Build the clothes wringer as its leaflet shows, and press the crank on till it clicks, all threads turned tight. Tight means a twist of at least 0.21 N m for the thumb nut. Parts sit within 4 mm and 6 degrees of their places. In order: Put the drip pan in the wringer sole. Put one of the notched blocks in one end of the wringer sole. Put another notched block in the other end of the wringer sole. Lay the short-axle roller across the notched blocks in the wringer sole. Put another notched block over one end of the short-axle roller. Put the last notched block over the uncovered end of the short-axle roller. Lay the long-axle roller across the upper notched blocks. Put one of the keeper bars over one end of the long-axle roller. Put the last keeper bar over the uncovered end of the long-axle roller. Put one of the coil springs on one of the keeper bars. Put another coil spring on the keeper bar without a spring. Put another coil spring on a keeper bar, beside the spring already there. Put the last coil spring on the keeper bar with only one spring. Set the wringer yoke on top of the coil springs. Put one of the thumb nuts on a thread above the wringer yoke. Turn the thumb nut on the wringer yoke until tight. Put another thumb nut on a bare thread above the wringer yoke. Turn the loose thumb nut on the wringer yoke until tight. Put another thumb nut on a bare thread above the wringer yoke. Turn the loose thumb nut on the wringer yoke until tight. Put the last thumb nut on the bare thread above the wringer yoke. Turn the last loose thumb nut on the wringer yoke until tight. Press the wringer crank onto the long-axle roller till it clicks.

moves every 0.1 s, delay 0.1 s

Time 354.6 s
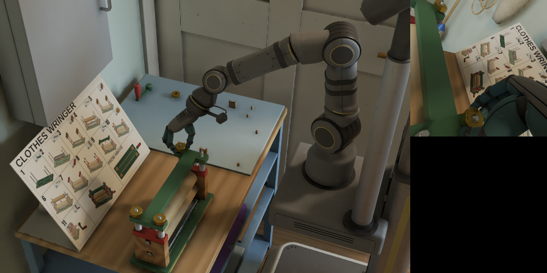C540 R481761553500600499402500482023t513521604i518556606m503556605e579685555

R499498501501560501500t500512497i500489496m501494498
R499499502501567500500
R500500502501574499500
R500501502501579499500
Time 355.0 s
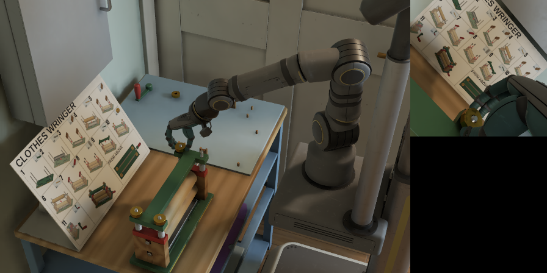C540 R481760553499600499410499543023t512521604i519556606m503556605e581688538

R500501501501581500500
R501501501501581500500
R501501501501581500500
R501501501500581499500t503514497i498491498e429547498
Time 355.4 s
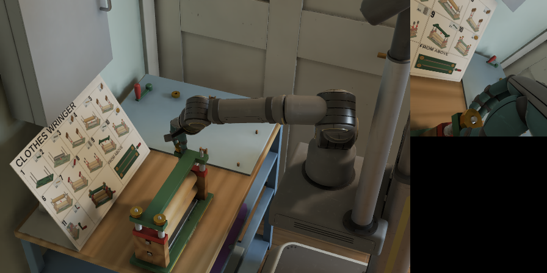C540 R481760553499600500472499596022t511520604i519555605m504555605e568704514

R501501500500570499500
R501501500500548499500
hold
R501500500
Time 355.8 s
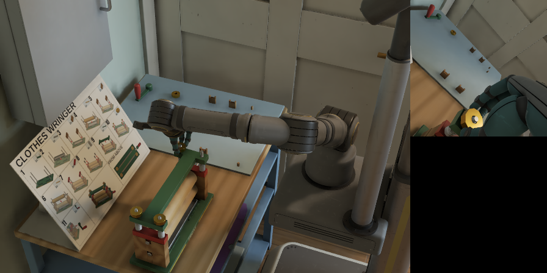C540 R481761553500600501546499589022t512520604i518555606m504555605e549717514

hold
Ri499490497m500496499
hold
R500500500499495500500t501508498i500494498m500498499
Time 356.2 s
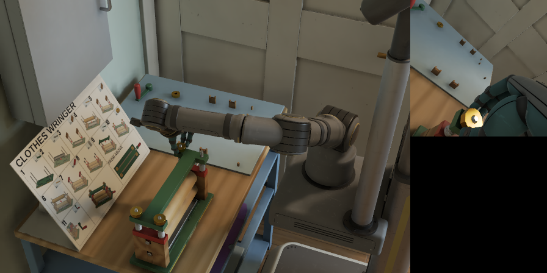C540 R481761553500600502554498584023t512520605i518555606m504555605e546718515

R500500500499487500500t500501500i500499500m501500500e512491497
R500500500499472500500t500499500i500501500m500501500
R500499501500453500500t500498500i500502500m500502500
R500499501500436500500t500498500i500502500m500502500
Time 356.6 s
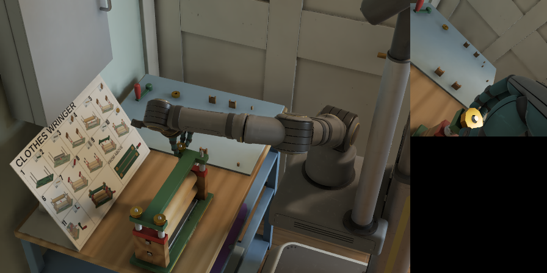C540 R481761553500600501546499589025t513519605i518556606m504556605e549717514

R500498501500425500500t500498500i500503500m500503500
R500498500500420500500t500495500i500507500m500507500e566447524
R500499500500419500500t500497500
R500500499500419500500
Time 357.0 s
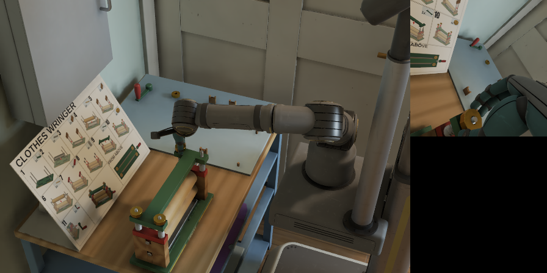C540 R481760553500600500479500598032t513516605i518560606m503560605e566705514

R501501499500421501500
R501502499500426501500
R501505499500433501500
R500507500500440500500
